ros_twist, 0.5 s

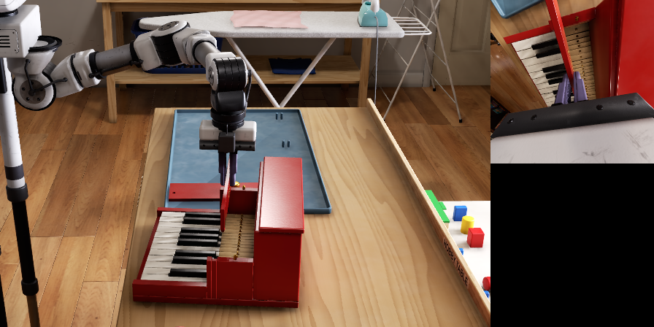R 695 -388 165, 0 0 -100, 100 -9 0, 7. Base. Camera 654 -1842 843, 5 91 -40, 100 -5 1

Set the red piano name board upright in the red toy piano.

twist: {linear: {x: -0.029, y: -0.105, z: -0.025}, angular: {x: 0.00, y: 0.00, z: 0.00}}
gripper: {position: 0.000}
cmd_vel: {linear: {x: 0.000, y: 0.000}, angular: {z: 0.000}}
